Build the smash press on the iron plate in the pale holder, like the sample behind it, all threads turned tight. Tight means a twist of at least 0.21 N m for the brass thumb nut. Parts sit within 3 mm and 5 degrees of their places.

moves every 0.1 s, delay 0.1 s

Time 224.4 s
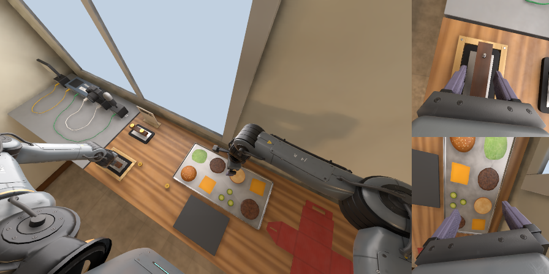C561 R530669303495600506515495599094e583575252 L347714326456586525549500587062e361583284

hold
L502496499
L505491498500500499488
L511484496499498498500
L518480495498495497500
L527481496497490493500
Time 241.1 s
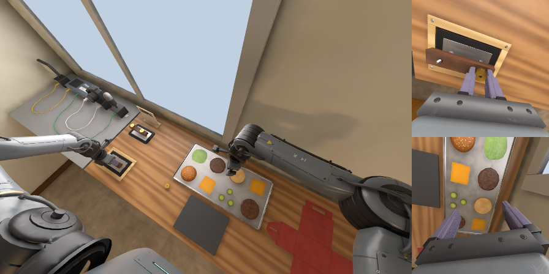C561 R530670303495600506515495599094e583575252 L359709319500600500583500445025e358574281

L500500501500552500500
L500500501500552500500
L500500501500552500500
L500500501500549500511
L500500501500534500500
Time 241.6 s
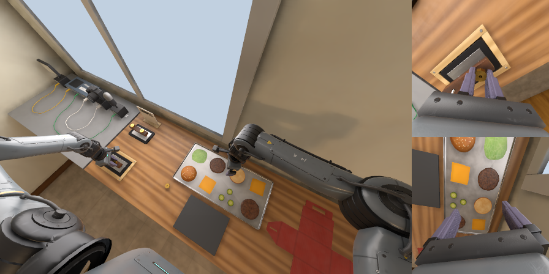C561 R530670303495600506515495599094e583575252 L359709319500600500510500401025e358574281

L500500500500517500500
L500500500500506500500
hold
hold
hold
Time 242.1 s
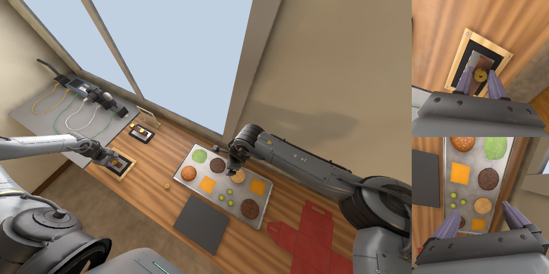C561 R530670303495600506515495599094e582575252 L359709319500600500477500403036e358574281

hold
L500500500500479500500
L500500500500457500500
L500500500500449500500
L500500500500448500500
L500500500500448500500
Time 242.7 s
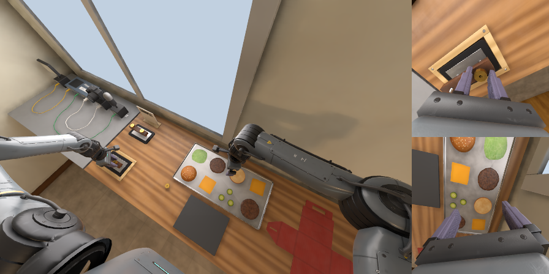C561 R530670303495600506515495599094e583575252 L359709319500600500537500407036e358574281

L500500500500448500500
L500500500500448500500
L500500500500448500500
L500500500500448500500
L500500500500449500500
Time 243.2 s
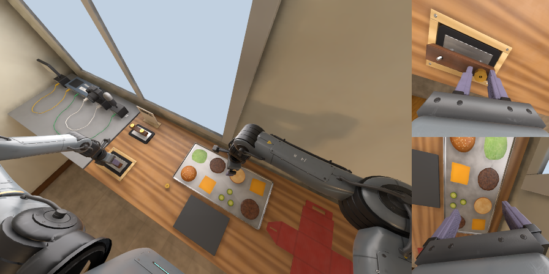C561 R530670303495600506515495599094e583575252 L359709319500600500598500480036e358574281

L500500500500449500500
L500500500500448500500
L500500500500448500500
L500500500500448500500
L500500500500448500500
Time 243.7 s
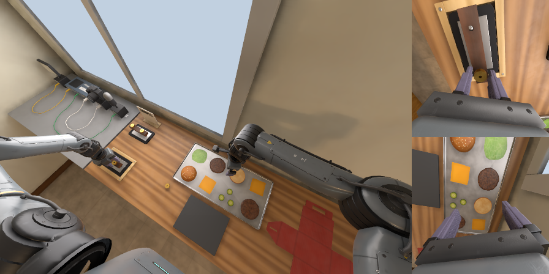C561 R530670303495600506515495599094e583575252 L359709319500600500571500571036e358574281

L500500500500448500500
L500500500500449500500
L500500500500449500500
L500500501500448500500
L500500501500448500500
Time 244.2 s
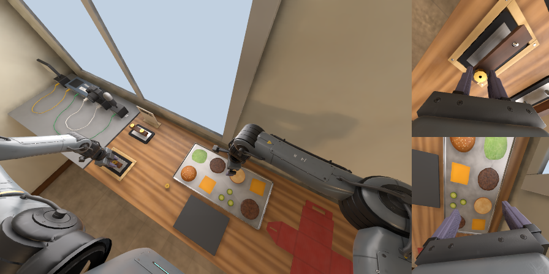C561 R530670303495600506515495599094e583575252 L359709319500600500471500596036e358574281

L501500500500448500500
L501500500500448500500
L500500500500449500500
L500500500500449500500
L500500500500448500500
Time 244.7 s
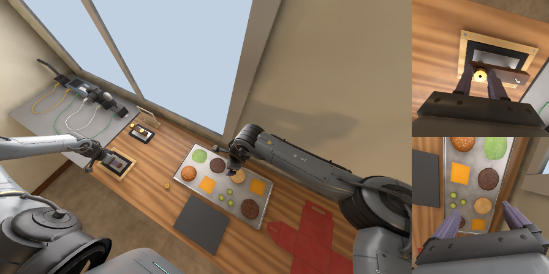C561 R530670303495600506515495599094e583575252 L359709319500600500404499529036e358574281

L500500500500448499500
L500500500500448499500
L500500500500451500464
L500500500500467500500
L500500500500485500500
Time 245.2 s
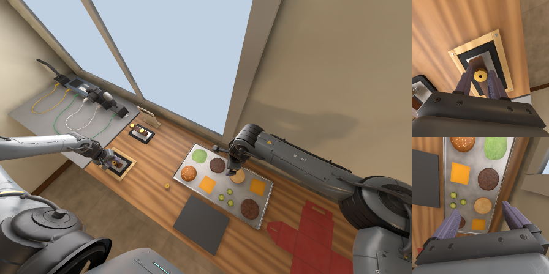C561 R530669303495600506515495599094e583575252 L359709319500600500416500445031e358574281

L499500500500495500500
L500500500
hold
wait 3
L500500500500522500500
L500500500500544500500
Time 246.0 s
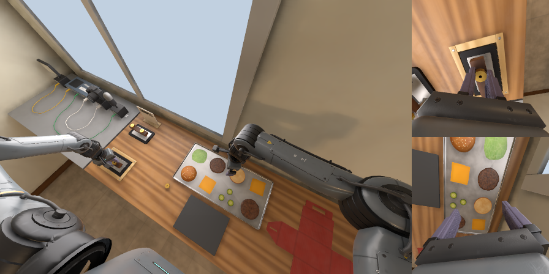C561 R530670303495600506515495599094e583575252 L359709319500600500416500445025e358574281

L500500500500551500500
L500500500500551500500
L500500500500551500500
L500500500500552500500
L500500500500552500500
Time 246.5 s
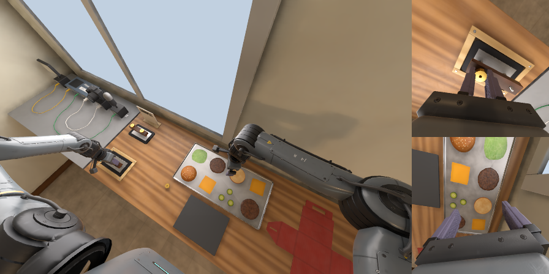C561 R530669303495600506515495599094e582575252 L359709319500600500407500537025e358574281

L500500500500551500500
L500500500500551500500
L500500500500552500500
L500500500500552500500
L500500500500551500500
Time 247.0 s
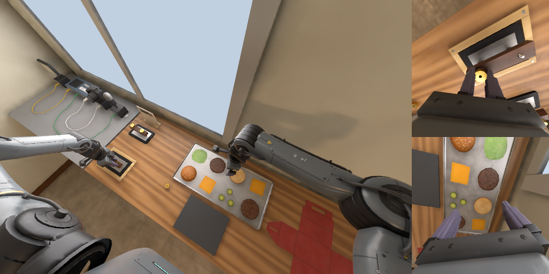C561 R530670303495600506515495599094e583575252 L359709319500600500470500595025e358574281

L500500500500551500500
L500500500500551500500
L500500501500552500500
L500500501500552500500
L500500501500551500500
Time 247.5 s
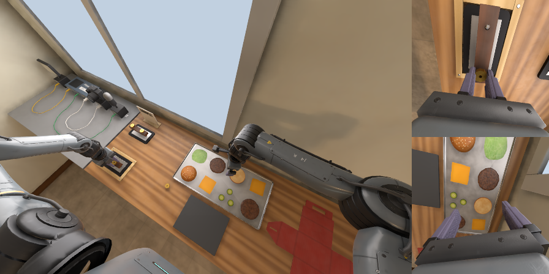C561 R530670303495600506515495599094e582575252 L359709319500600500570500572025e358574281

L500500501500551500500
L500500501500552500500
L500500501500552500500
L500500501500551500500
L500500501500551500500
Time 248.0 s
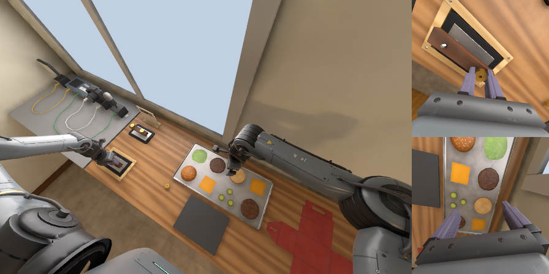C561 R530670303495600506515495599094e582575252 L359709319500600500598500482025e358574281

L500500501500551500500
L500500501500552500500
L500500501500552500500
L500500501500551500500
L500500501500551500500
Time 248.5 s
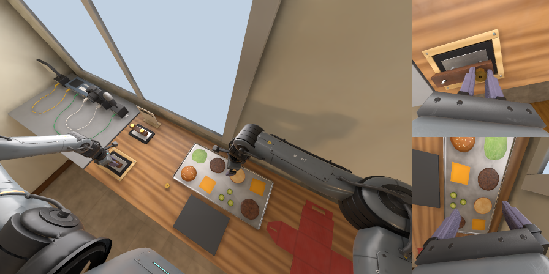C561 R530670303495600506515495599094e583575252 L359710319500600500540500408025e358574281

L500500501500549500511
L500500500500534500500
L500500500500517500500
L500500500500507500500
hold
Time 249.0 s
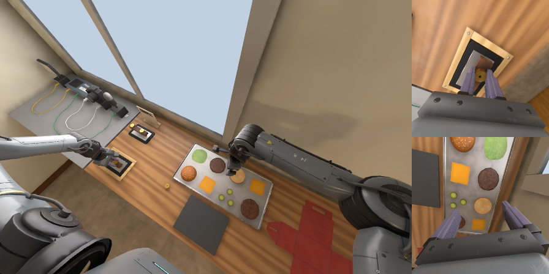C561 R530670303495600506515495599094e582575252 L359710319500600500480500402026e358574281

L500500500
hold
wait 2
L500500500500478500500
L500500500500456500500
L500500500500449500500
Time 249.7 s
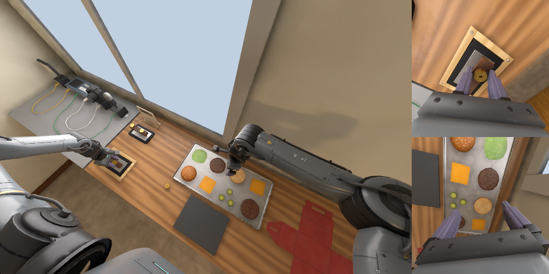C561 R530670303495600506515495599094e582575252 L359710319500600500511500401036e358574281

L500500499500448500500
L500500499500448500500
L500500500500448500500
L500500500500448500500
L500500500500448500500
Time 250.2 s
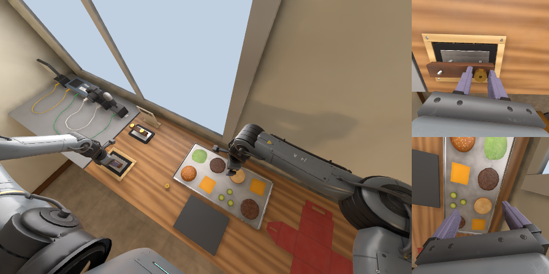C561 R530669303495600506515495599094e583575252 L359710319500600500589500454036e358574281

L500500500500449500500
L500500500500449500500
L500500500500448500500
L500500500500448500500
L500500500500448500500
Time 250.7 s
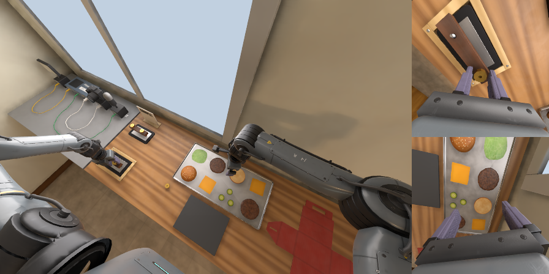C561 R530670303495600506515495599094e582575252 L359710319500600500587500548036e358574281

L500500500500448500500
L500500500500448500500
L500500500500449500500
L500500501500449500500
L500500501500448500500
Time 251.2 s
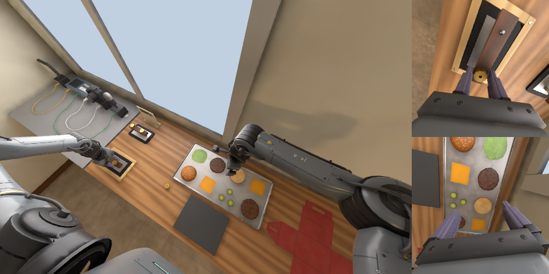C561 R530670303495600506515495599094e583575252 L359710319500600500508500600036e358575281

L500500500500448500500
L500500500500448500500
L500500500500448500500
L500500500500448500500
L500500500500449500500
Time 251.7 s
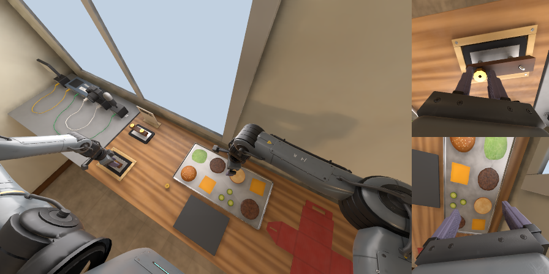C561 R530670303495600506515495599094e583575252 L359710319500600500421500562036e358574281

L500500500500449500500
L500500499500448500500
L500500499500448500500
L500500500500448500500
L500500500500451500464
